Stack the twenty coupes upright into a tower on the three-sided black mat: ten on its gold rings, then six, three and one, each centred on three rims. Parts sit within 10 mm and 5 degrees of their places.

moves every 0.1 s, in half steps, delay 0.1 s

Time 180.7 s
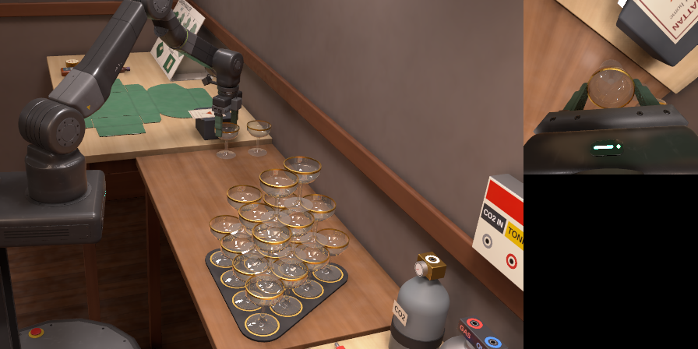C527 R480705730500600499550501587081e426589680

hold
hold
R500498497
R499498494
R500498493
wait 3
R500480497
R500460493
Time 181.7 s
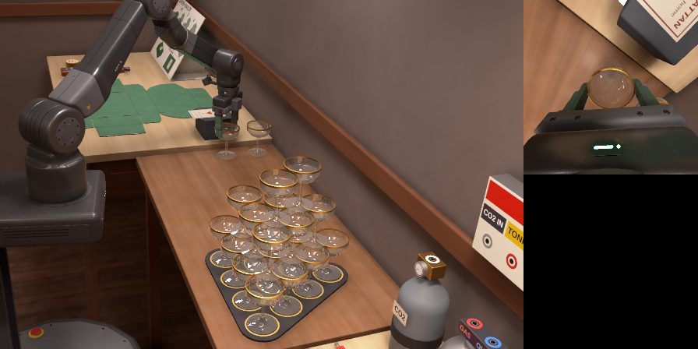C527 R480705730500600499550501587081e426589680

R501438471
R502430445
R507430421
R508440405
R510448396
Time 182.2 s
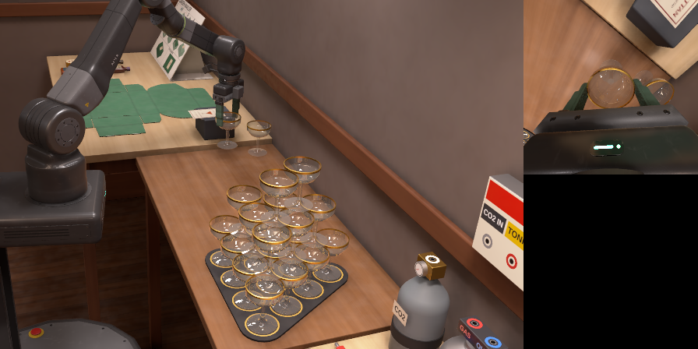C527 R482689717500600500550500587081e423575666

R511454395
R510458392
R511460390
R511462390
R511462390
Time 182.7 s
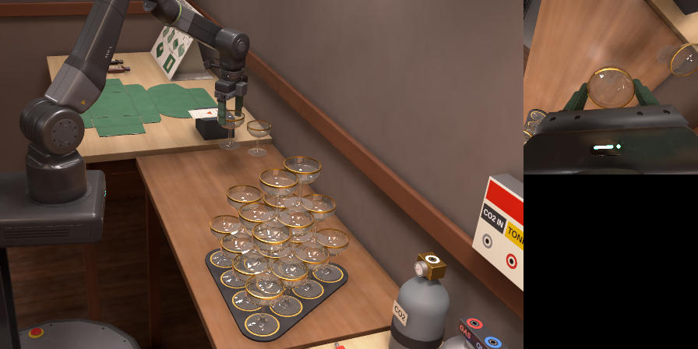C527 R485678689500600500550500587081e420563648

R509462391
R509462391
R510462389
R511462390
R511464390
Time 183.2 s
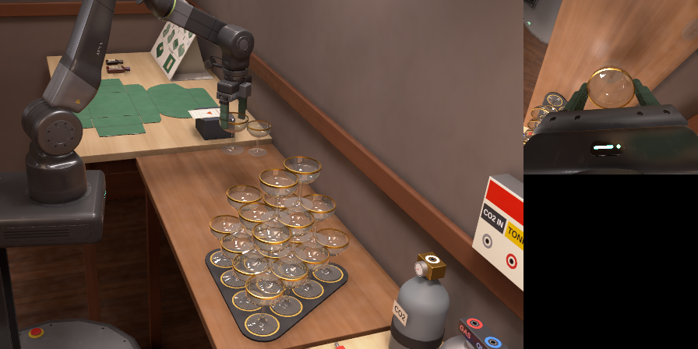C527 R488667657500600500550500587081e415556632

R510464392
R510462392
R510462392
R511464390
R511462390
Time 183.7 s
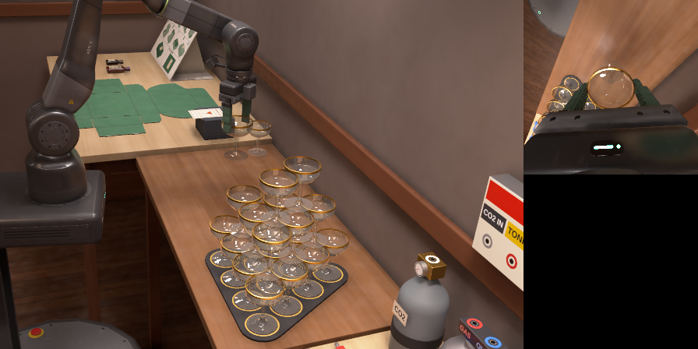C527 R490659631500600500550500587081e411552620

R510462392
R510462392
R512464393
R513466392
R514468390
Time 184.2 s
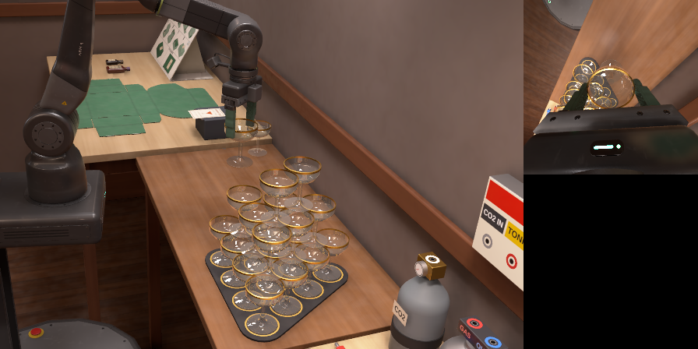C527 R493649602500600500550500587081e410552611

R516472391
R520480392
R526488394
R530502406
R532514424
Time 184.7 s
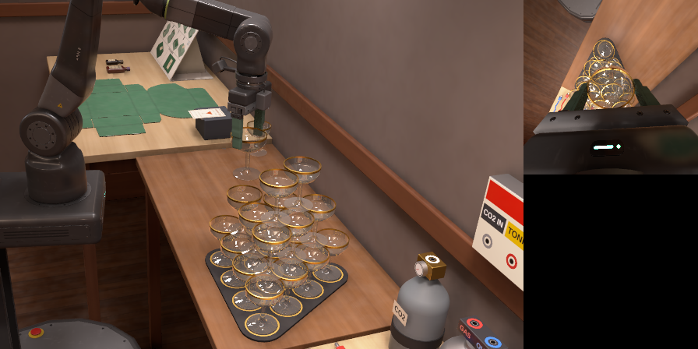C527 R499644573500600500550500587081e419555602

R527520451
R520518472
R508510489
hold
hold
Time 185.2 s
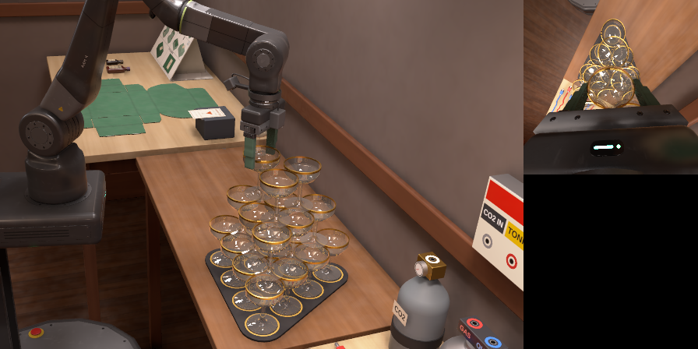C527 R505649562500600500550500587081e425558598

hold
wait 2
R498496503
R497496505
R497498505
hold
